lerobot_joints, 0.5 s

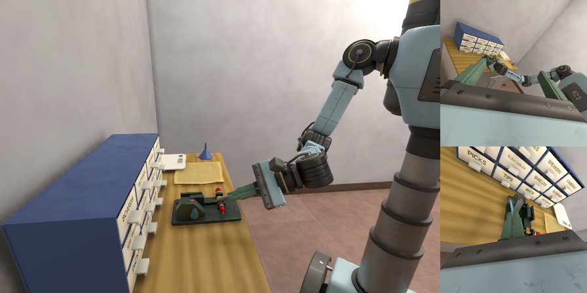R joints 17 15 -17 89 -43 -81 25, 525 -399 919, 48 -78 -41, -40 -61 69, 0. L joints 54 36 -30 87 -51 72 -34, 494 112 1247, -5 -100 -7, -92 2 39, 110. Torso joints 370. Camera 929 -132 1226, -75 -58 -33, -61 79 1
{"right_j1.pos": 17.1, "right_j2.pos": 15.1, "right_j3.pos": -17.5, "right_j4.pos": 88.9, "right_j5.pos": -43.5, "right_j6.pos": -81.5, "right_j7.pos": 24.9, "right_grip.pos": 0, "left_j1.pos": 53.7, "left_j2.pos": 35.6, "left_j3.pos": -30.3, "left_j4.pos": 87.3, "left_j5.pos": -51.4, "left_j6.pos": 71.9, "left_j7.pos": -33.6, "left_grip.pos": 100, "t1.pos": 369.7}

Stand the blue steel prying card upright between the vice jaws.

{"right_j1.pos": 16.0, "right_j2.pos": 16.2, "right_j3.pos": 4.5, "right_j4.pos": 91.0, "right_j5.pos": -19.7, "right_j6.pos": -74.6, "right_j7.pos": 31.7, "right_grip.pos": 0, "left_j1.pos": 53.7, "left_j2.pos": 35.7, "left_j3.pos": -30.3, "left_j4.pos": 87.2, "left_j5.pos": -51.4, "left_j6.pos": 71.9, "left_j7.pos": -33.6, "left_grip.pos": 100, "t1.pos": 369.6}
